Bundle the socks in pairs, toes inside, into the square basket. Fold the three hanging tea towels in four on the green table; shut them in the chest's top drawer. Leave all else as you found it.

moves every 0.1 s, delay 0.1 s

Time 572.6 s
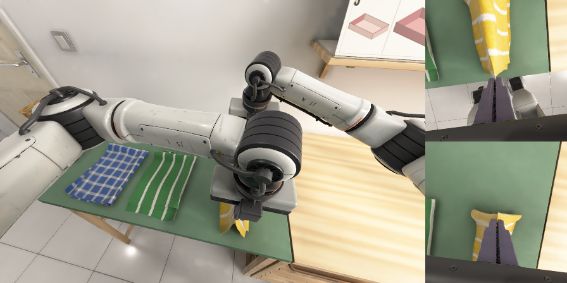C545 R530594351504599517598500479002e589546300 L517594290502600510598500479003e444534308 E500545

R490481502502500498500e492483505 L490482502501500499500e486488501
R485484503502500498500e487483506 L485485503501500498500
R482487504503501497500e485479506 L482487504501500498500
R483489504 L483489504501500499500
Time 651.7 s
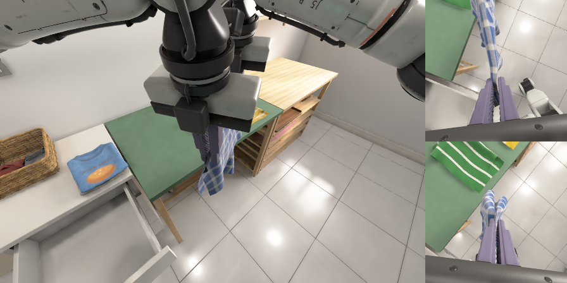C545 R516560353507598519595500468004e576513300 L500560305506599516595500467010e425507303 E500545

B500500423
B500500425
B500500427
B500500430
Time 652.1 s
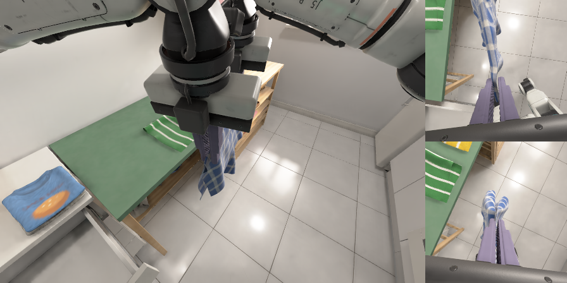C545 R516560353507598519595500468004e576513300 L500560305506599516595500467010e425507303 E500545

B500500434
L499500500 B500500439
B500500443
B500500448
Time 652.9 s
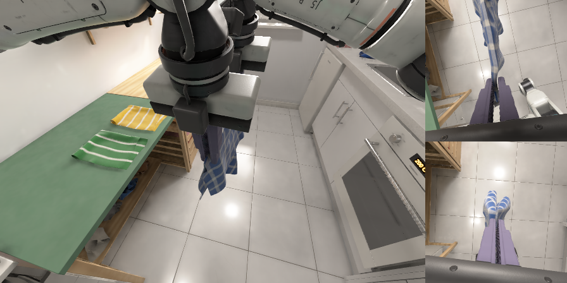C545 R516560353507598519595500468004e575513301 L500560305506599516595500467010e423507302 E500545

B500500476
B500500482
B500500488
R499499501 L499500500 B500500494
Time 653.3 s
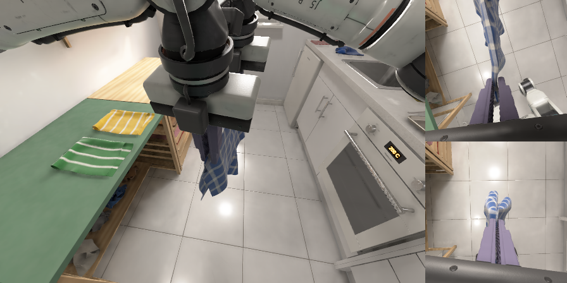C545 R516560353507598519595500468004e574513302 L500560305506599516595500467010e422507301 E500545

B503500499
R499500500 B511500500
B521500500
R501502502500500500500 B531500500
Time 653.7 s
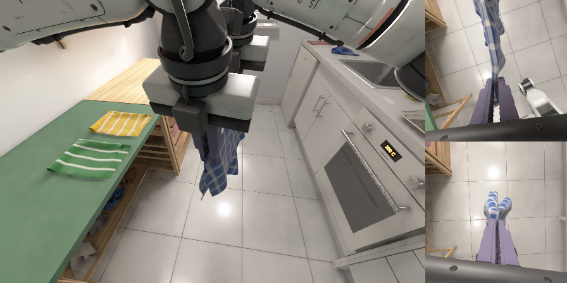C545 R516559353507598520595500468004e573513304 L499560305506598517595500467010e422507303 E500545

B539500500
B547500500
L500500500 B553500500
B558500499
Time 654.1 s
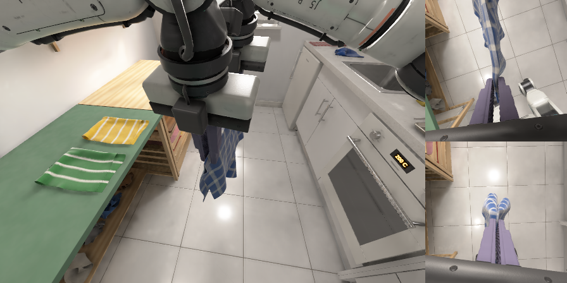C545 R516559353507598520595500468004e574513306 L499560305506598516595500467010e422507304 E500545

B562500499
R500500501 B565500500
B567500500
B567500500
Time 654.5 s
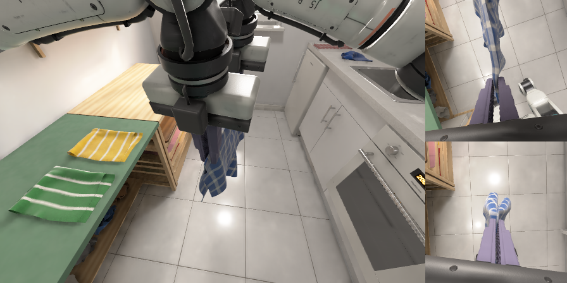C545 R516560353507598520595500468004e573513306 L499560305506599516595500467009e422507305 E500545

B565500500
B561500500
B556500500
B551500500
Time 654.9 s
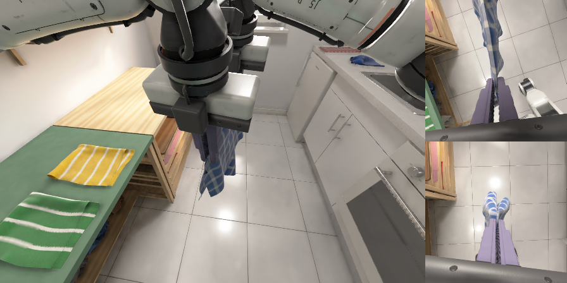C545 R516560353507598519595500468004e573513305 L499560305506599516595500467008e422507303 E500545

B544500500
B536500500
B527500500
B518500500
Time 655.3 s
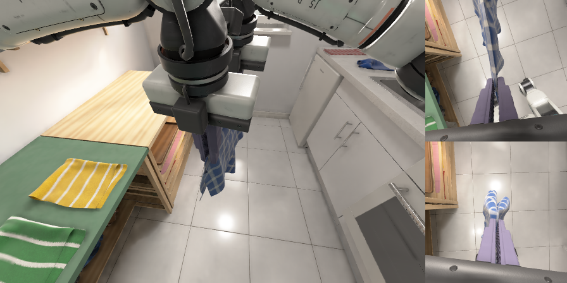C546 R516560353507598519595500468004e573513303 L499560305506599516595500467008e422507301 E500545

B509500500
B502500502
B499500506
B499500513
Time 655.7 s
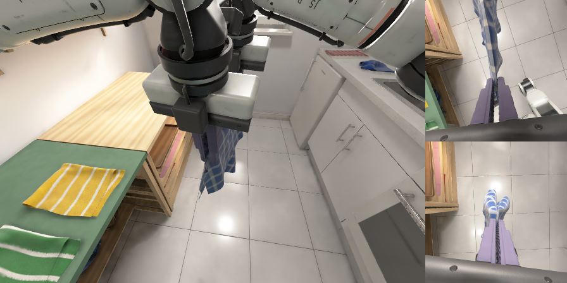C545 R516560353507598519595500468004e573513302 L499560305506599516595500467008e422507300 E500545

B500500519
B501500525
R499500500 L499500500 B501500531
B501500537
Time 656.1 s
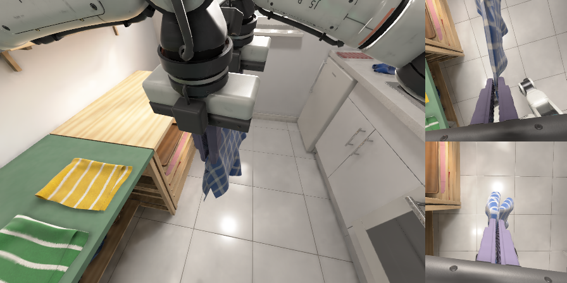C545 R516560353507598520595500468004e572513303 L499560305506599516595500467008e421507299 E500545

L499500500500499500500 B500500542
B500500547
B500500552
R499500500 B500500556
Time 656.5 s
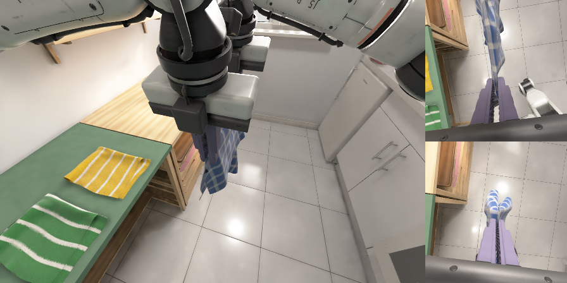C545 R516560353507598519595500468004e571513304 L499560305506599516595500468008e420507299 E500545

B500500560
B500500565
B500500569
B500500572
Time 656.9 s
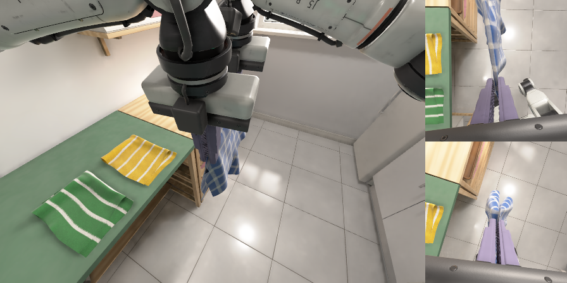C545 R515560353507598519595500468004e570513304 L499560305506599516595500468008e419507298 E500545

L499500499 B500500575
B500500577
R499499500 B500500579
R499499500501499500500 B500500581
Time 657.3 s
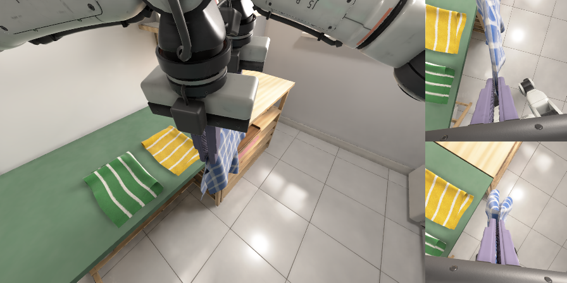C545 R515560353507598519595500467004e570513305 L499560305506599516595500468008e419507298 E500545

B500500582
B500500582
B500500583
B500500583
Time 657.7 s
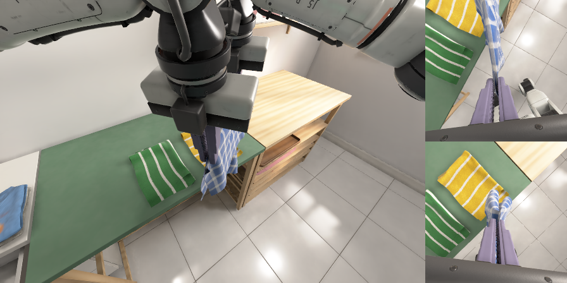C545 R515559353507598520595500468004e570513305 L499560305506599516595500468009e419507298 E500545

R500500500 B500500582
B500500581
B500500579
B500500577
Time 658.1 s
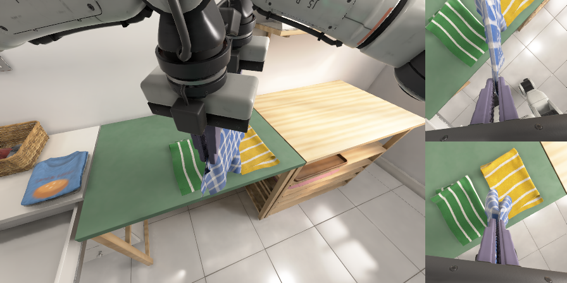C545 R515560353507598520595500468004e570513304 L499560305506599516595500468009e419507298 E500545

B500500575
B500500572
B500500569
B500500566
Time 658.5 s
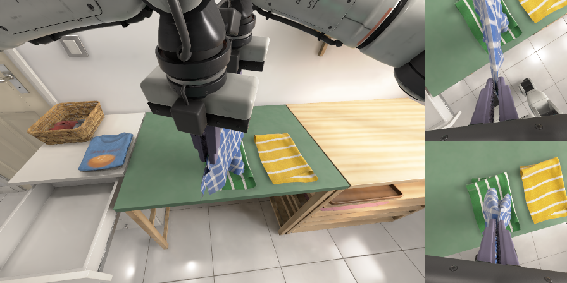C545 R515560353507598520595500468004e571513304 L499560305506599516595500468009e419507298 E500545

B500500562
R501500500 B500500557
B500500552
B500500548
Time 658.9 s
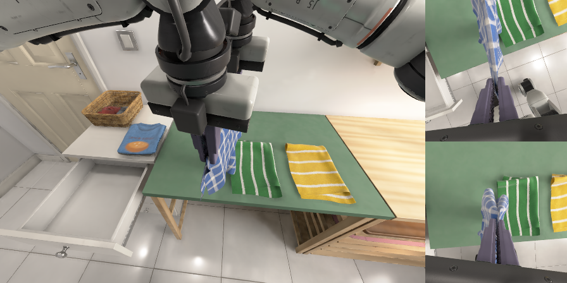C545 R515560353507598520595500468004e572513304 L499560305506599516595500468008e420507299 E500545

B500500543
B500500537
L501500500 B500500531
R501500500 B500500526
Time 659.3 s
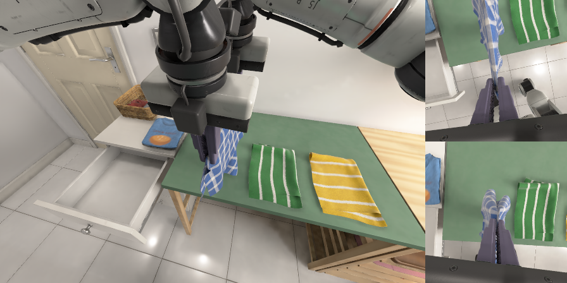C545 R515560353507598520595500468004e572513303 L499560305506599516595500468008e421507300 E500545

B500500520
B500500514
R501500500500501501500 L501499500 B500500508
B502500502
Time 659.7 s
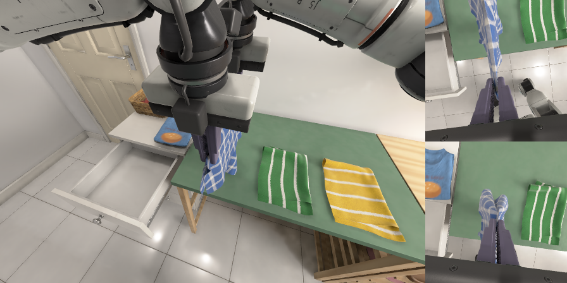C545 R516560353507598520595500468004e574513302 L499560305506599516595500468008e422507300 E500545

R501500500500500500500 B512500500
B527500500
B542500500
B551500500
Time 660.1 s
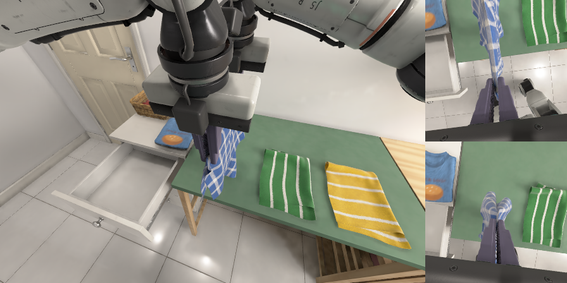C545 R516559353507598520595500468004e574513306 L499559305506598517595500468008e422507304 E500545

B553500500
B549500500
B540500500
B527500500
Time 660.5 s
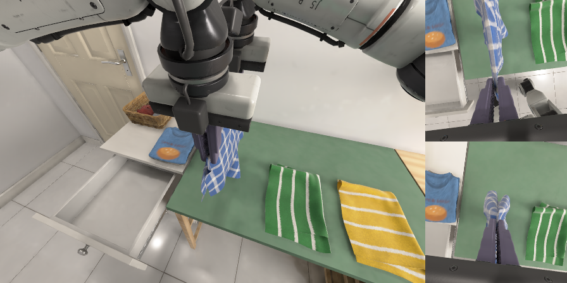C546 R516560353507598520595500468004e574513304 L499560305506599516595500468008e422507302 E500545

B511500500
hold
hold
hold
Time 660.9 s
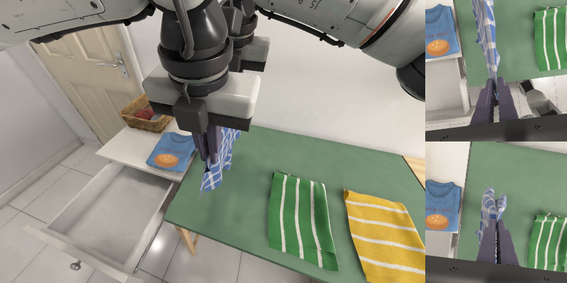C545 R516560353507598520595500468004e574513302 L499559305506599516595500468008e422507301 E500545

hold
R500500501
hold
hold
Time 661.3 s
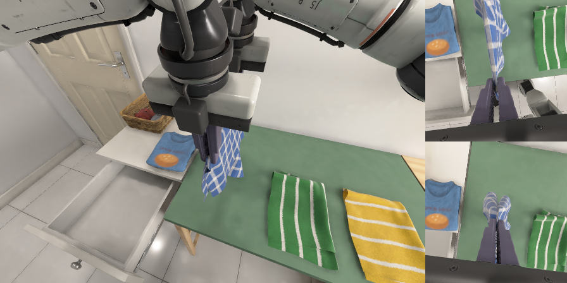C545 R516560353507598520595500468004e574513302 L499560305506599516595500468008e422507301 E500545

hold
hold
hold
hold
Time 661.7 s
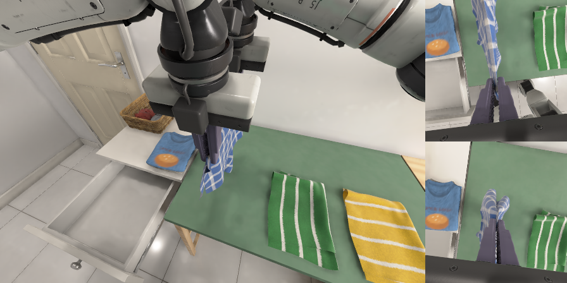C545 R516560353507598520595500468004e574513302 L499560305506599516595500468008e422507301 E500545

hold
R488500504500500499500 L488500504500500499500
R476500509501500498500 L476500509
R470500510502501497500 L470500510500501498500
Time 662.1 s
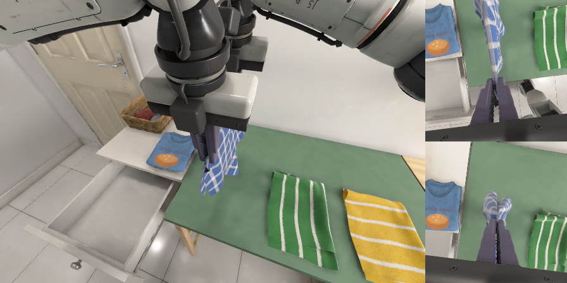C545 R512560354507598520595500468004e566512303 L496559306506598516595499468008e416509300 E500545

R472500510 L472500510500501498500
R476500509502500498500 L476500509501501498500
R478500508502500497500 L478500508501501498500
R480499507502501497500 L480500506500501498500
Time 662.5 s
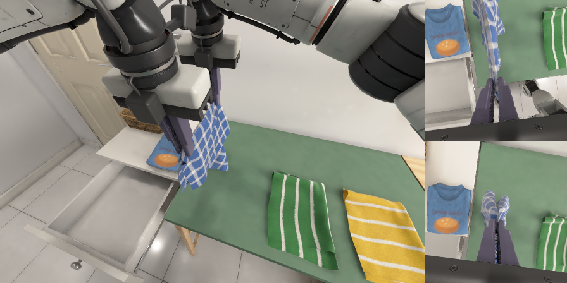C545 R500560358512597522594496467004e551512302 L484560310510598517594496467008e403513295 E500545

R484500506502501498500 L483501505500500498500
R489504505502500499500 L488503504
R493509503 L493508503500500501500
R496520502501499501500 L496519502500500502500
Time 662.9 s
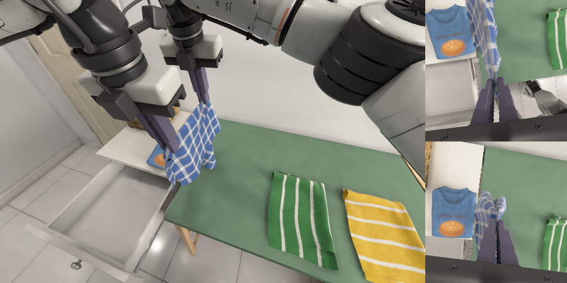C545 R494561361515596523594494466004e543512301 L478561313513598517594494466008e398516293 E500545

R498529501501499502500 L497529501500500503500
R501531500501499503500 L501531500499500503500
R506528499500500503500 L506528498499499503500
R512526496499500503500 L511526496499499503500
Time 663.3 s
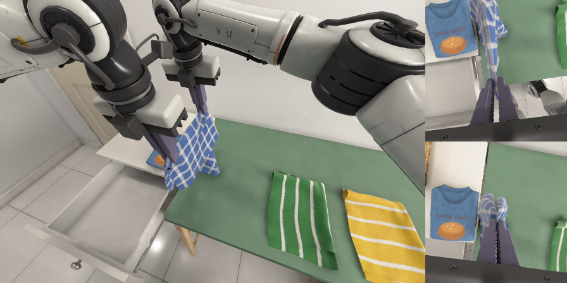C545 R494573361511596525594497467004e550519304 L477573313508598516594497467008e399521295 E500545

R516525494499499503500 L516525494499500503500
R519524494499499504500 L519524494499500503500
R521523493498499503500 L521524493499500503500
R521524493498499503500 L521523493500500503500
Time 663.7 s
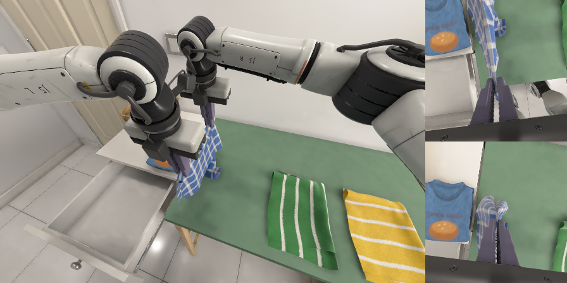C545 R501584359506597524595502468004e564525306 L484584310503599515594502467008e409525301 E500545

R519524493499500503500 L520523493500499503500
R520522493499500503500 L520523493499499502500e524505509
R520522493499499503500 L520522493499500502500e524505508
R520522493499499502500 L520521494499500503500
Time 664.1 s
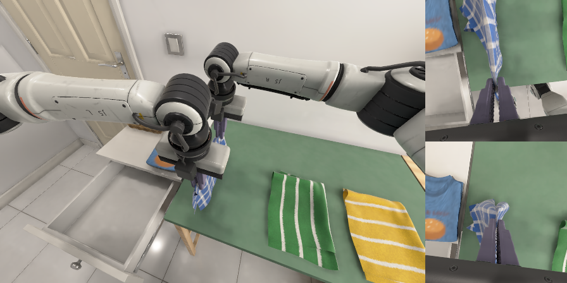C545 R510594355502597522595506468004e577530305 L493594307499599514595506468008e421527305 E500545

R521521493498500502500 L520521493499500503500
R521520494498500503500 L520520493499500502500
R521520493499499503500 L521520493499500502500
R520521493499499502500 L521520493500500502500
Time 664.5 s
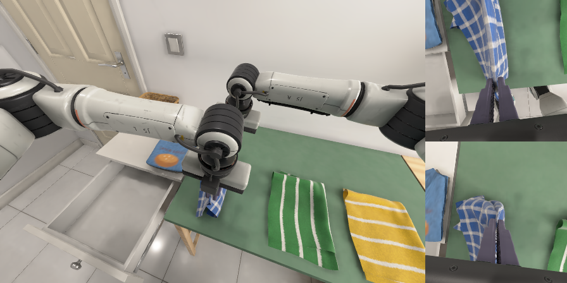C545 R519604352498598521595509469004e588536301 L503604304494599512594509468008e434532307 E500545

R519521493498500502500 L520521493499500502500
R519521493498500502500 L519521494
R519520494 L518520494499500501500
R518520494499500501500 L518520493499500501500
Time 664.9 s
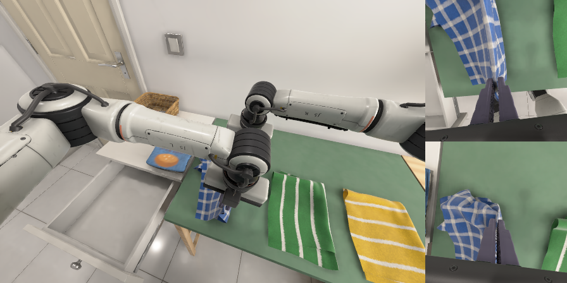C545 R528613349494598519594511469004e597541297 L511613301491599510594512468009e445537307 E500545

R518520494498500502500 L518520494499500501500
R518519494 L518518494499500501500
R518518494499500501500 L518517494499500501500
R517516494499500501500 L517516494499500501500
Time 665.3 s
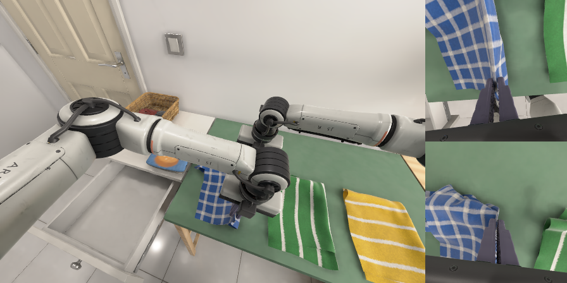C545 R536622346492598517594513469004e603545292 L519622298489599509594513468009e455542306 E500545

R517515494499500501500 L517516494499500501500
R517514494498500501500 L518514494499500500500
R518513494498500501500 L518513494498500500500
R517512495498500501500 L517512495
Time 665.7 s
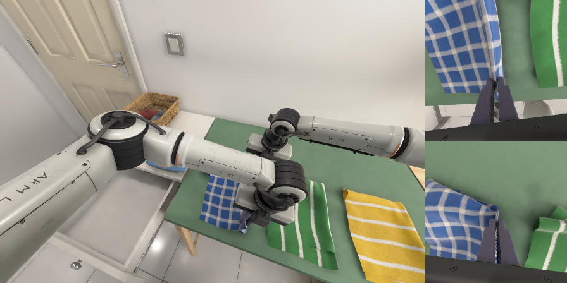C545 R544628344491599514594514469004e609547288 L527628295487599506594514468009e464547303 E500545

R515510495 L515510495499500500500e515514492
R509506497499500500500 L509505497499500500500
R503502499
hold
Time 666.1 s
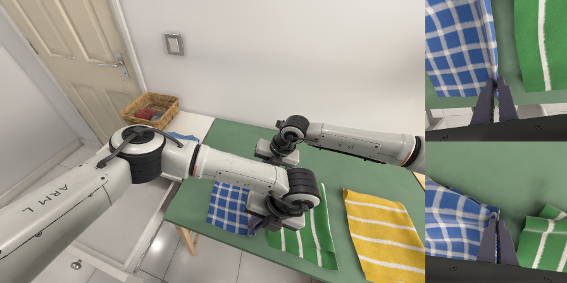C545 R549632342490599513594514469004e611548286 L532632294486599504594514468009e468551300 E500545

hold
R502500500500500500506 L500500500500500500505
R504500499
hold
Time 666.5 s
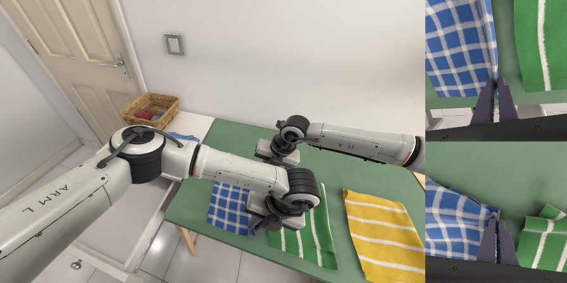C545 R550632342490599513594514469006e612548285 L532632294487599504594514468009e468551300 E500545

hold
L500500500500500500496
hold
hold
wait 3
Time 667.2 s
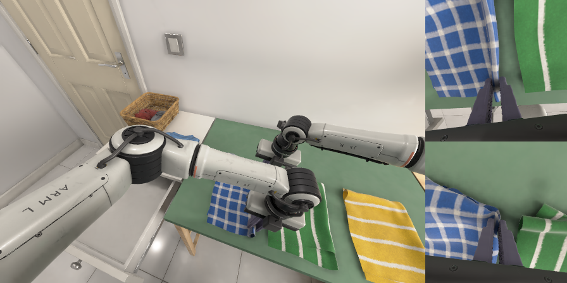C545 R550632342490599513594514469010e612548285 L532632294487599504594514468014e468551300 E500545

hold
hold
hold
R489493503499498499524 L492493497500498498521
R477485506498496497527 L483485494499496497525
